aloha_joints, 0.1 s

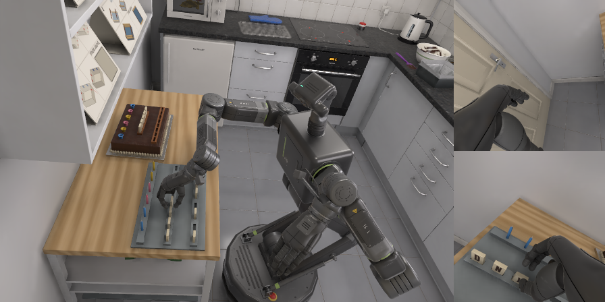R joints 105 8 -93 85 -122 80 -81, 585 64 75, 8 19 -98, 97 -25 3, 20, tips 15 29 125, 24 64 125, 7 64 125, -10 40 66, -21 39 59. L joints 132 87 -73 120 86 -112 51, 343 432 259, 0 -1 -100, -91 -42 0, 96, tips 15 12 123, 21 -106 124, 4 -106 125, -13 -107 122, -28 -104 102. Torso joints 208. Base. Camera 726 831 999, -30 -71 -64, -95 28 12
[2.299, 1.510, -1.283, 2.090, 1.494, -1.955, 0.888, 1.00, 0.015, 0.012, 0.123, 0.021, -0.106, 0.124, 0.004, -0.106, 0.125, -0.013, -0.107, 0.122, -0.028, -0.104, 0.102, 1.831, 0.148, -1.624, 1.480, -2.132, 1.394, -1.421, 0.21, 0.015, 0.029, 0.125, 0.024, 0.064, 0.125, 0.007, 0.064, 0.125, -0.010, 0.040, 0.066, -0.021, 0.039, 0.059, 0.208, 0.000, 0.000, 0.000]

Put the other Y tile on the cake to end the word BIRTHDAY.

[2.298, 1.511, -1.283, 2.089, 1.493, -1.954, 0.886, 1.00, 0.015, 0.012, 0.123, 0.021, -0.106, 0.124, 0.004, -0.106, 0.125, -0.013, -0.107, 0.122, -0.028, -0.104, 0.102, 1.828, 0.148, -1.626, 1.479, -2.135, 1.391, -1.420, 0.20, 0.015, 0.029, 0.125, 0.024, 0.065, 0.125, 0.007, 0.065, 0.126, -0.010, 0.040, 0.066, -0.021, 0.039, 0.059, 0.208, 0.000, 0.000, 0.000]
